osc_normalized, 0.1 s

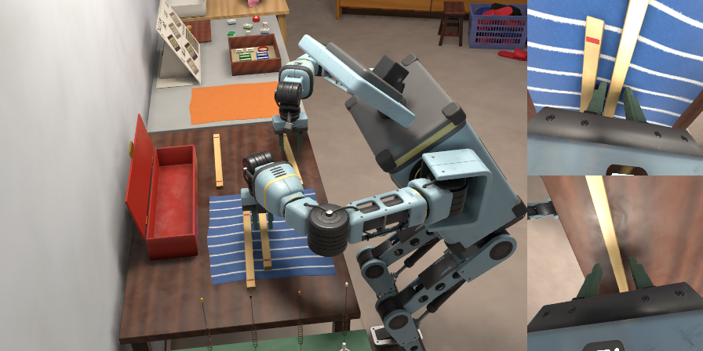R 376 -294 49, 0 0 -100, 100 -1 0, 48. L 526 55 29, 0 1 -100, -100 9 0, 31. Base. Camera 674 1359 1154, -10 -80 -59, -99 16 -5

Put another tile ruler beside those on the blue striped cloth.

[0.004, 0.001, -0.047, 0.000, 0.000, 0.000, 0.13, 0.016, 0.024, 0.064, 0.000, 0.000, 0.000, 0.44, 0.000, 0.000, 0.000]
